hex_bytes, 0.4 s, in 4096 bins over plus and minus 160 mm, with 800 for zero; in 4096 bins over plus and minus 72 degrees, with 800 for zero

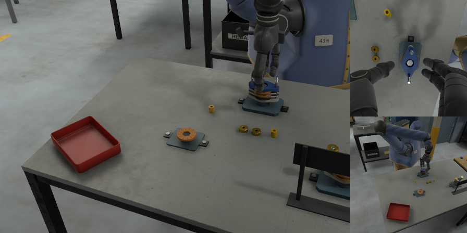R 209 667 1064, -1 100 0, 42 0 91, 69, tips 0 -47 175, 15 45 177, -15 45 176. Base. Camera 773, -5 59 80, 100 8 0

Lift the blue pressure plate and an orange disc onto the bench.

7FE80C9448008008008BC800800800800800800800800800800800800
